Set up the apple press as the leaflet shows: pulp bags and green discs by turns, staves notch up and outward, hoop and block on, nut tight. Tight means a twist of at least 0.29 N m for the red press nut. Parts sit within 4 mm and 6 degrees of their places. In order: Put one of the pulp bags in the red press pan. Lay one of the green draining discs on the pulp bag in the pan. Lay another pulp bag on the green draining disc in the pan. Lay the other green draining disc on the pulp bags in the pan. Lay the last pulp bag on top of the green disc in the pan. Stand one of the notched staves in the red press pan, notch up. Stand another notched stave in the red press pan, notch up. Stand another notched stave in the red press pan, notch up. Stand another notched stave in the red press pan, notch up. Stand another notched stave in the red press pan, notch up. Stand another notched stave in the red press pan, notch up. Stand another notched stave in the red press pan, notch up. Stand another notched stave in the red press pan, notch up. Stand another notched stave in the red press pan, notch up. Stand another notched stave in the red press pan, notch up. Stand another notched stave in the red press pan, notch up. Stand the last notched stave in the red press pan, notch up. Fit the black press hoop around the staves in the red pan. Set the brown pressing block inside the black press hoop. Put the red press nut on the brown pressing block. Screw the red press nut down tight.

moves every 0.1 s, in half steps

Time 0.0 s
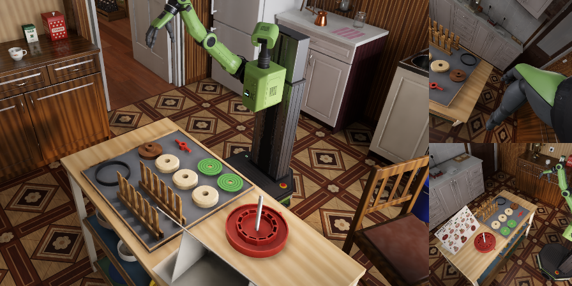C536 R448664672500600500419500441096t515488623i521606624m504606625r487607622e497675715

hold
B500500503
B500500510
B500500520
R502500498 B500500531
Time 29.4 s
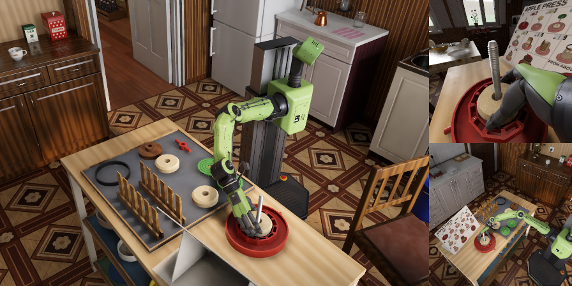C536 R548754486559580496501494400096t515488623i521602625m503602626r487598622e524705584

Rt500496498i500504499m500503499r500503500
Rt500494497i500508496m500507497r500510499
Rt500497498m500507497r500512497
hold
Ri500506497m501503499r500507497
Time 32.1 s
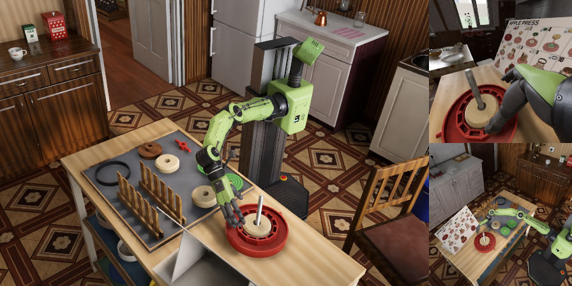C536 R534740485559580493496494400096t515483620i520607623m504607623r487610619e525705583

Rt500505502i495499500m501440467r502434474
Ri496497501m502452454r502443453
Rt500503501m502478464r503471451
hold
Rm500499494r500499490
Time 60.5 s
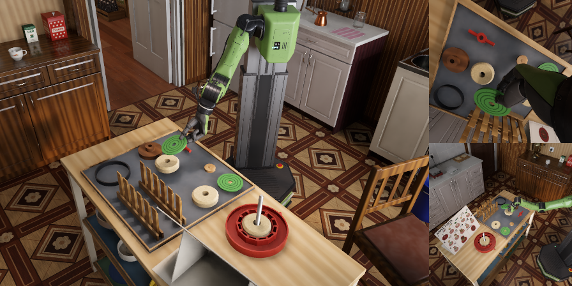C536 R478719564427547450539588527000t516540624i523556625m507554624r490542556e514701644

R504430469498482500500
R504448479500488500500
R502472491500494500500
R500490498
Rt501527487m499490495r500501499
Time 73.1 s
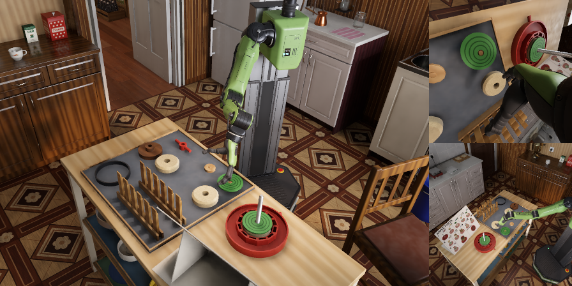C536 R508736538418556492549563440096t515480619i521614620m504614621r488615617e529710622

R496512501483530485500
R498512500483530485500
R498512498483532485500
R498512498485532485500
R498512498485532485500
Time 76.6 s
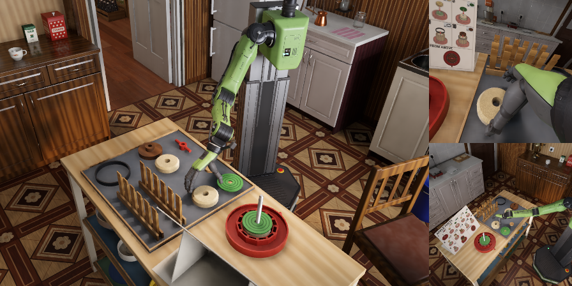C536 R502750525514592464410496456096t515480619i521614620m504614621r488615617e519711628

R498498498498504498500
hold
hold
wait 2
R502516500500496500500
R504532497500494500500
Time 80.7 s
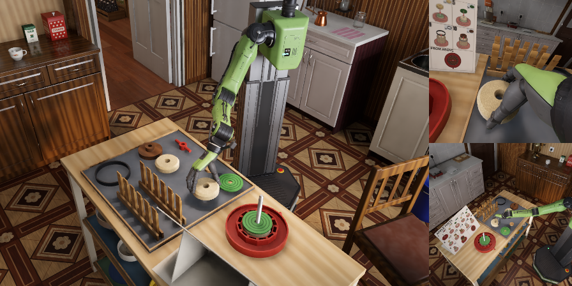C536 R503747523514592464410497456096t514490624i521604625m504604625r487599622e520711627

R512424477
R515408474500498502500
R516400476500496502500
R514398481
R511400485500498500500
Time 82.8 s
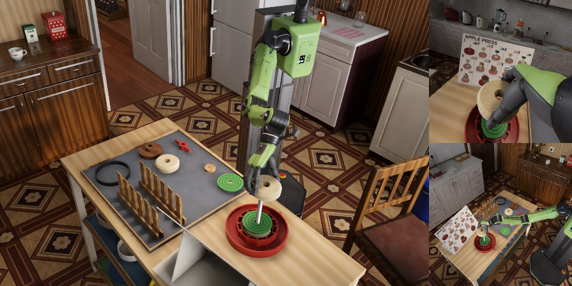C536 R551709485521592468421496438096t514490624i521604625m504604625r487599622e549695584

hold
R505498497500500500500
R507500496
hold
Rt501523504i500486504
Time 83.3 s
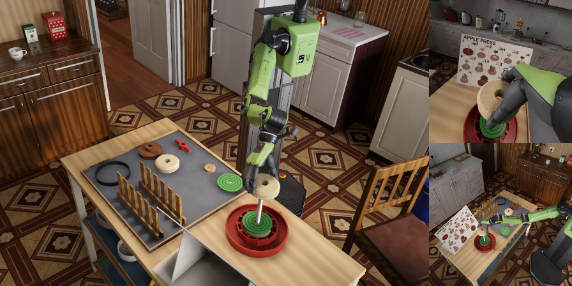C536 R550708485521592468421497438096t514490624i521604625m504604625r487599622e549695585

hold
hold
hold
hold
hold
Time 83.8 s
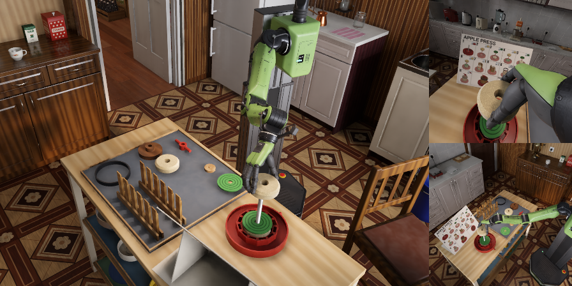C536 R550708486521592468421496438096t515490624i521604625m504604625r487599622e549695585

hold
hold
hold
R499516504495506497500
R497534507491512494500
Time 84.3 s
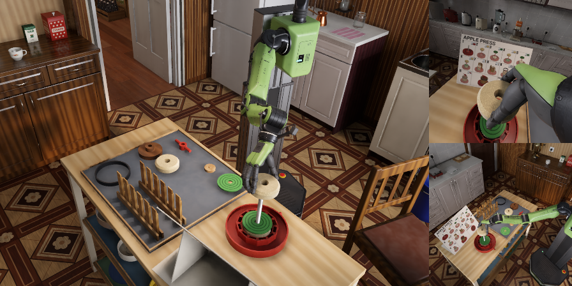C536 R550709486522592466421496439096t515490624i521604625m504604625r487599622e548696585

R495542507492510493500
R496534503495506495500
R500534502498502498500
R502542502
R502556502500498500500
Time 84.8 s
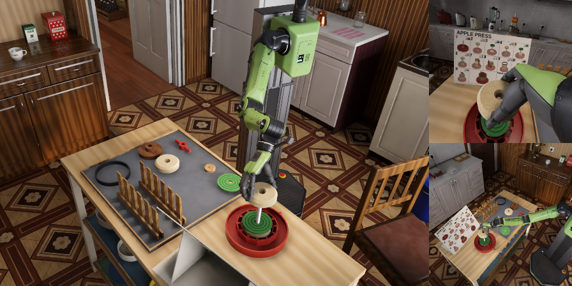C536 R550720486523589461418497443096t515490624i521604625m504604625r487599622e547702589

R500570502500496500500
R500578500500494500500
R500578500500494500500
R500574502500494500500
R500568502500494500500
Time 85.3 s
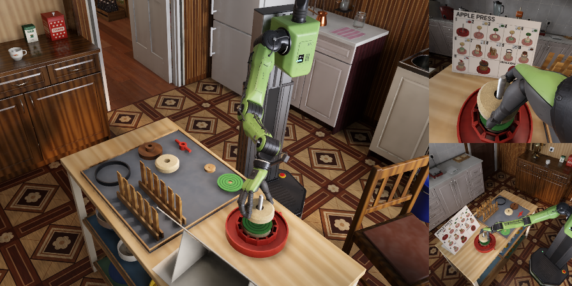C536 R550738486525589463420497440096t515490624i521604625m504604625r487599622e547707593

R500552502
R500534502500496500500t500517504i500490503m500495501r500498501
R500514502498498500500t500505501i500497501m500498500r500499500
Rt500499500i500501500m500501500r500501500
Rt500498499i500502499m500502500r500502500
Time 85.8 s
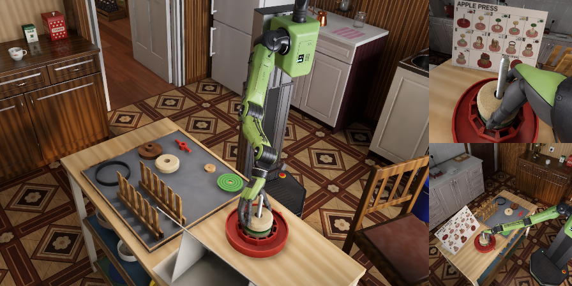C536 R550748487526589463422497437096t515489623i521604625m504604625r487599622e548709594

Rt500498499i500504498m500504499r500504500
Rt500497499i500506498m500505499r500505500
Rt501494497i500510495m500506498r500510497
Rt501496498i500509495m500504498
Ri500503498
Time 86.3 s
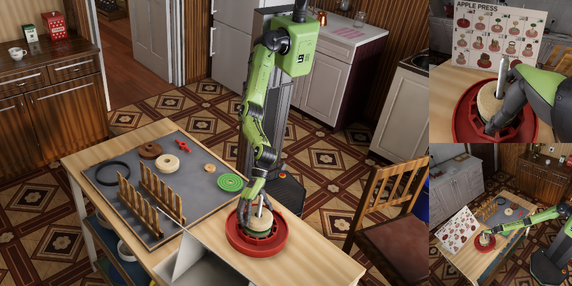C536 R550748487526589463422497438096t515484621i521609623m504611624r487608620e548709594

hold
Rt501500500
Rt499500500
R500496500
R500482500500502500500t499500500
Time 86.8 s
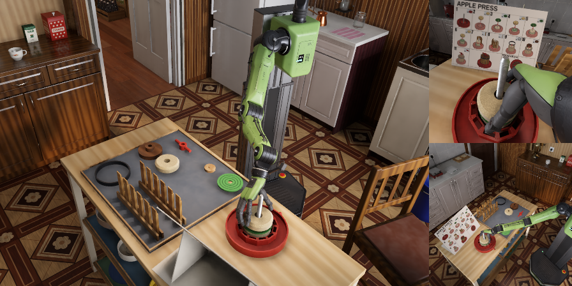C536 R550748487526589463422497438096t515483621i521607624m503612622r487611619e548709594

R498466500500504500500
R492460512500508500500
R484462524500512500500
R472466541500518500500
R464466550500522500500
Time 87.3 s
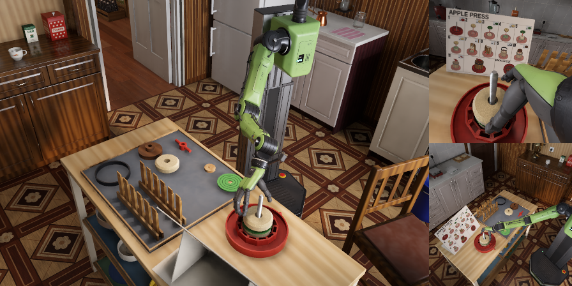C536 R547740490523589461418497443096t515483621i521607624m504612622r487611619e543710597

R467472546500520502500
R476480534502514502500
R489490517502508500500
hold
R500500500
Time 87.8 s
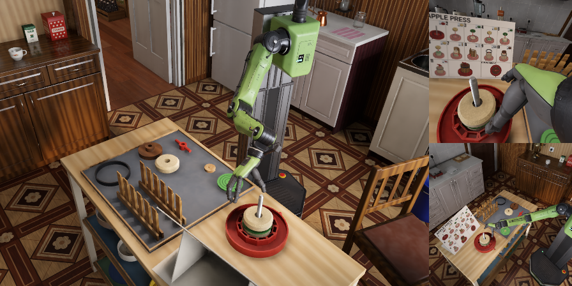C536 R541734498518589459411497455096t515483621i521607624m504612622r487611619e537711600

R500500500500500500500
hold
Ri499503498m500492501r500499500
Rt500502501i497502499m500467497r500478502
Rt501503502i496500500m501443479r501445489
Rt501504502i496499500m502444456r503434459
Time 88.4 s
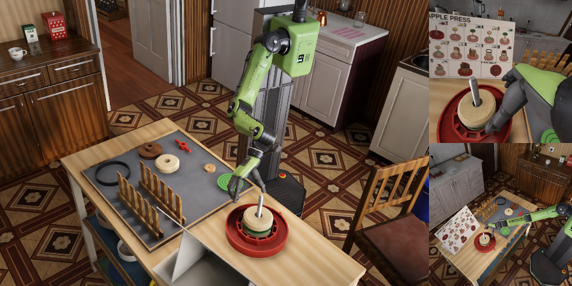C536 R541734498518589459411497455096t515484621i519607624m503589622r487598621e537710600

Rr503454450
hold
Rt499501500m501498493
Rm501499494r500500494
Rr500501496
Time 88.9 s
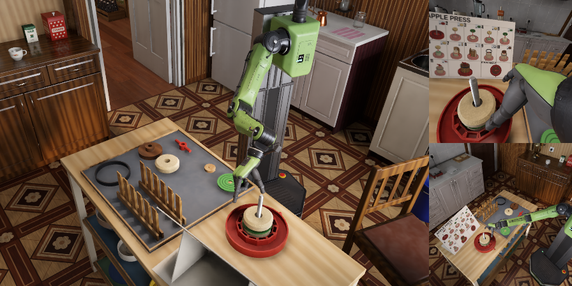C536 R541734498518589459411497455072t515488623i516606624m506544578r490539570e537710600

R507504505503496504500t500514502i499487502m500500497r500501497
R519514514508488507500t500517500i499483500
R534522524510480510500t500516497i500485497
R543528530515474513500t500512490i500488488
R548530535517472515500t501512484i501489484
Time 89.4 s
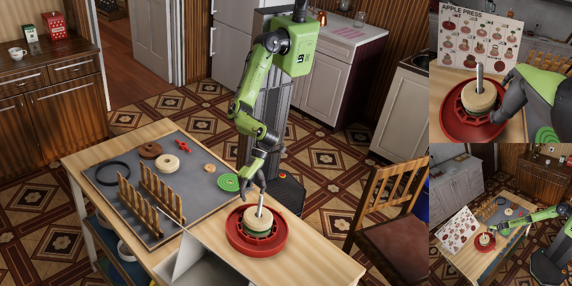C536 R545738502517592465416495446045t515506622i515587623m506544574r490540567e538713602

R549532537517470515500t501509492i500495495
R547532539515470515500t500505499i501495497m500500498r500500498
R545530542515470515500t499500498i500500498m500500501r500500499
R545528542515470513500t499503498i500496497m500500499r500500499
R545528542515468513500t500508496i501494498m500500497r500500497
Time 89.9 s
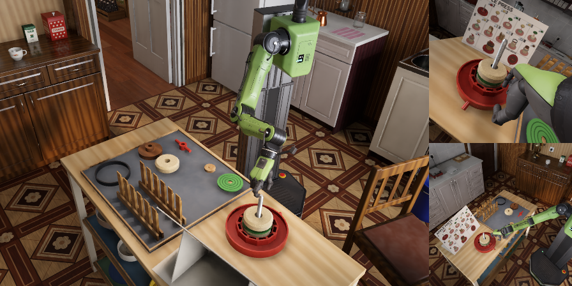C536 R557746513510598484435494424030t516516611i516577610m506544574r490540565e541720608

R544528544515468513500t500500497i500501498m500500501r500500501
R542526546515468513500t500499500i500501499m500500501r500500501
R537522541515472511500t501495498i500504498m500500502r500500502
R529516533512478510500i500502499
R519510523508484507500
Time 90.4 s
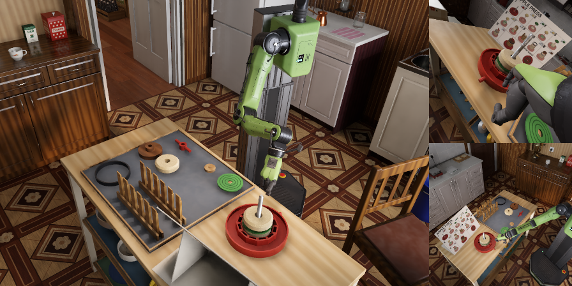C536 R567753525501600499459499409029t516516607i516577608m506544574r490540566e545725613

hold
R503502504t499500500
hold
hold
B496500495
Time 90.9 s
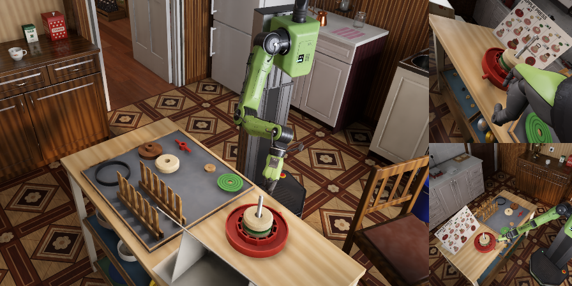C536 R568753527499600500463500407030t516516607i516578608m506544574r490540566e545725614

B485500481
B470501461
R493496508 B460502445
B459503442
B466502452
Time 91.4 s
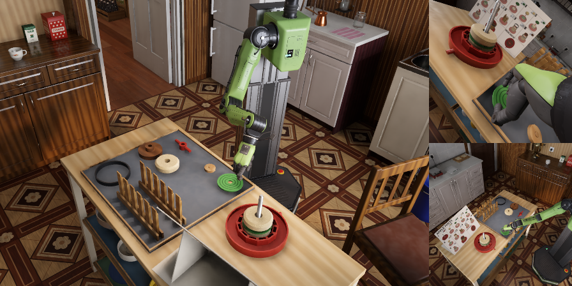C536 R537753549499600500450499414030t516516607i516578608m506544574r490540566e530725635

B480501471
hold
R504504491
hold
hold
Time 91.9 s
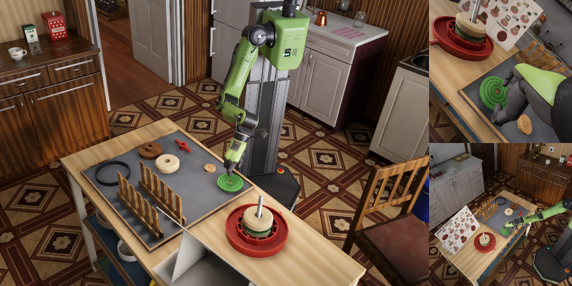C536 R532754552499600500447500415030t516516607i516578608m506544574r490540566e525725643

hold
hold
hold
hold
hold
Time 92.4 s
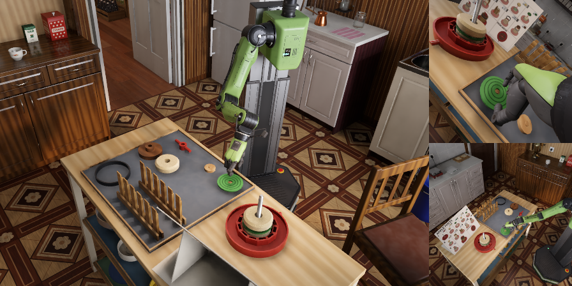C536 R532753553499600500447500415030t516516607i516578608m506544574r490540566e525725642

hold
hold
hold
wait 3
R500518500
R498536502500498498500
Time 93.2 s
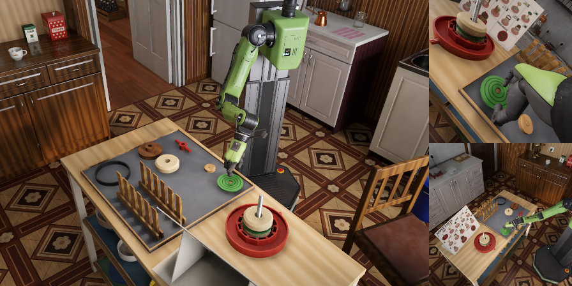C536 R532756553500600500447500415030t516516607i516578608m506544574r490540566e525726643

R498544502
R498540502500496500500
R498532502500496500500
R498522500500496500500
R500512500
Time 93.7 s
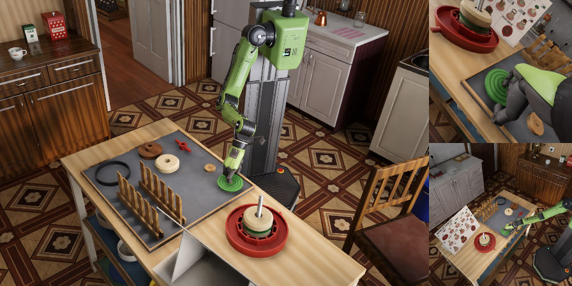C536 R532764553500600500450500413029t516516607i516577607m506544574r490540566e525727646

hold
hold
Rt501504500i501496501
Rt501511500i501489501
Rt500503500i500497500
Rt501506498i501494498m500500497r500500497
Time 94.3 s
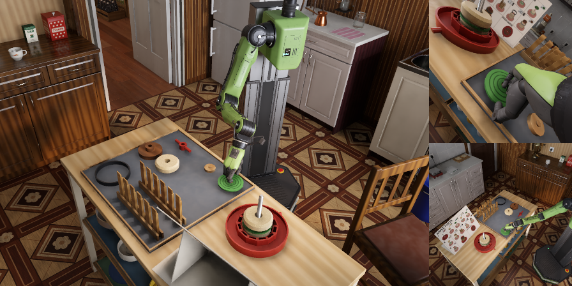C536 R532764553500600499450499413023t516520607i516574608m506544574r490540566e525727646

Rt501510496i502490496
Rt501511496m500500497r500500497
Rt501512497i502489497m500500497r500500497
R500496500m500500497
R500490500500502500500m500500497r500500497
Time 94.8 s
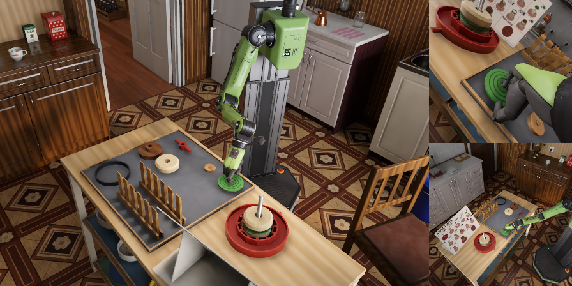C536 R532764553500600500450500413023t516520607i517574607m506544570r490540561e525727646

R502480500500504500500i501489496m500500497r500501497
R502474500500504500500
R502476500t501512496m500500497r500501498
R502482500500502500500
R500490500m500501497r500501498
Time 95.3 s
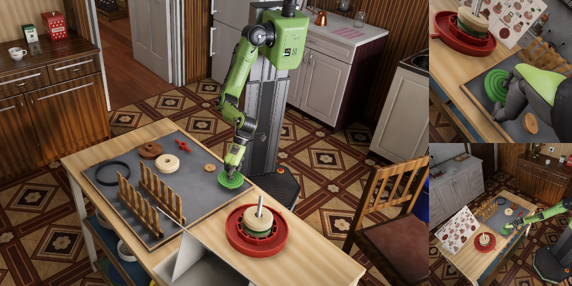C536 R532759553500600500448500415023t516521607i517574608m506544565r490541558e525726644

hold
hold
hold
hold
R481494490500508500500
R459488478500516500500
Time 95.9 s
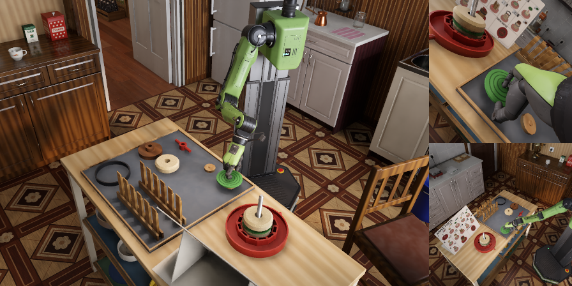C536 R529758552500600500444500417024t516521607i517574608m506545563r490542556e525726643

R436482468500524502500
R421476465500530502500
R416472469500532502500
R417470474500532500500
R431474482498526500500
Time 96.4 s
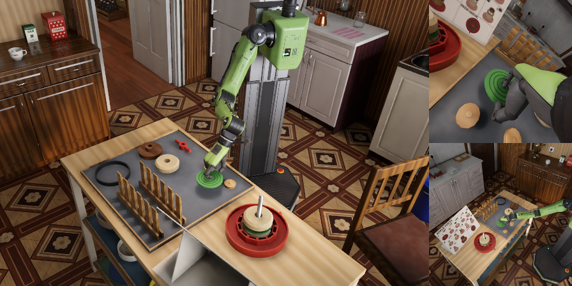C536 R510752543500600501424500434024t516521607i517574608m506545563r490542556e520717634

R449480488498518500500
R471488496
R490494502500504500500
R498498502
hold
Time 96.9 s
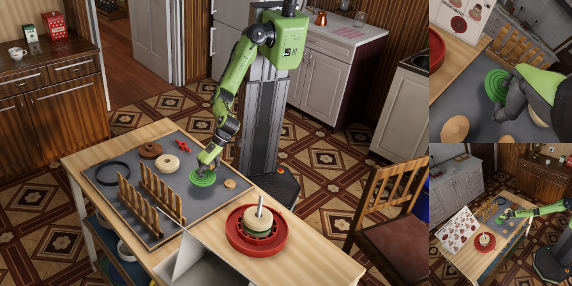C536 R505750542500600500420500439024t516521607i517574608m506545563r490542556e518714631

B499500499
B491500489
B477501472
R495496507 B464501458
R494494511498500500500 B458501455
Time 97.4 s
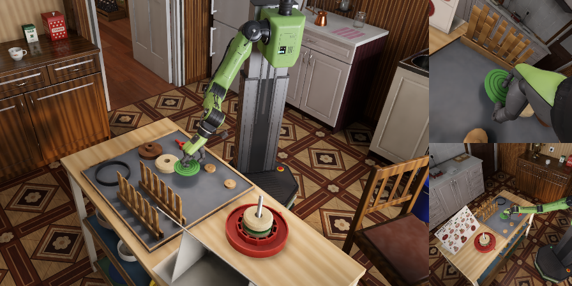C536 R485750562500600501415500448024t516521607i517574608m506545563r490542556e510714645

B461501458
B472500469
R505502493 B488500488
R506504491
hold
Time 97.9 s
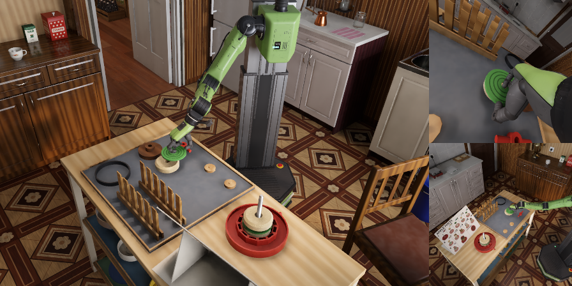C536 R474750579500600500411500453024t516521607i517574608m506545563r490542556e502714664

hold
hold
R499496504
hold
hold
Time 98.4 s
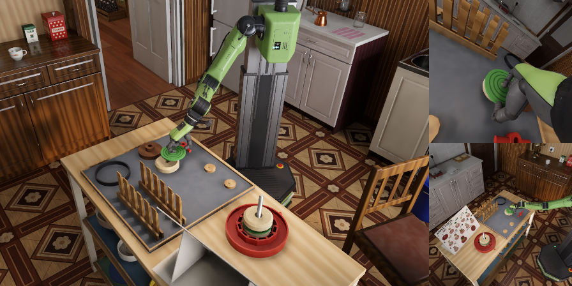C536 R473750579500600500411500454024t516521607i517574608m506545563r490542556e502714665

hold
hold
R500498502500500500500
hold
hold
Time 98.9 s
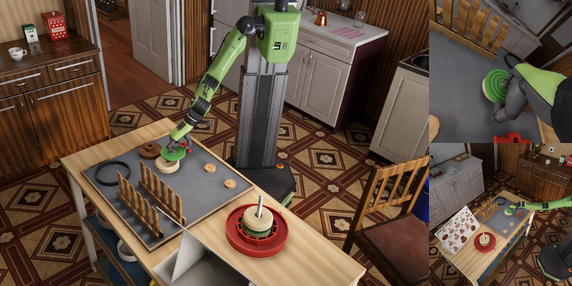C536 R473750580500600500411500454024t516521607i517574608m506545563r490542556e502714665

R500500500
hold
R500502500
R500520498500496500500
R498540498498494500500
R496542501498494500500
R498530502500496500500t500509498i501491497r500501500
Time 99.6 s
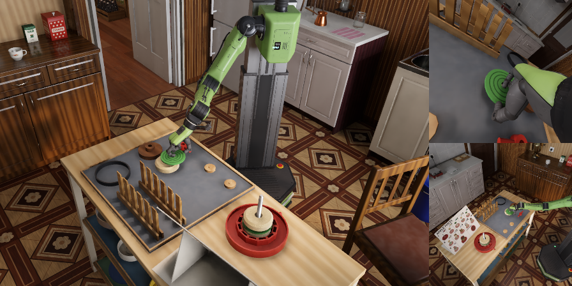C536 R473756579499600500413499451024t516521607i517574608m506545563r490542556e502715666

R500514502t500503499i500497499
Rt500499500i500501500r500499500
R500500500t500498500i500502500r500499500
Rt498496500i499504500
Rt500496500m500499503r500499502
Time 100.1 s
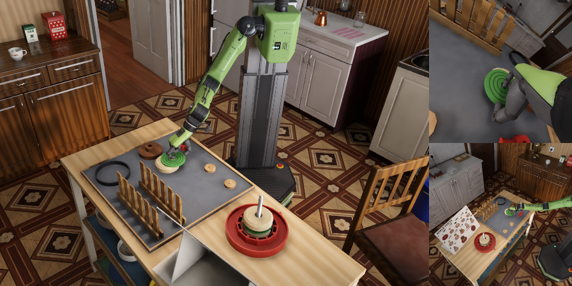C536 R473758580500600500413500451026t516519607i516575608m506545563r490542556e503716666

Ri500502500m500500506r500499505
Rm500500506r500499505
R502496500m500500506r500499506
R502476500500504500500m500499505r500499505
R500456500m500499504r500500504
